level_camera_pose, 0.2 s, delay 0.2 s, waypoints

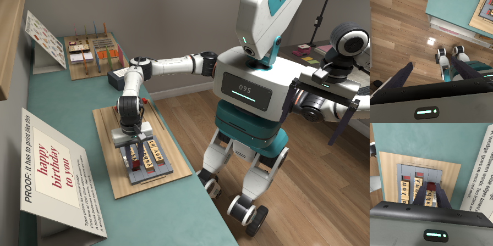R -150 707 623, 0 100 0, -91 0 -40, 29. L 366 444 538, 0 100 0, -77 0 64, 128. Base. Camera 779, 3 63 77, 100 -5 0
R462677406500600500409500460029 L592611385500600500423500564128 B500500500

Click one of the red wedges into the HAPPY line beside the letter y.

R462681406500600500408500461000 B499500500
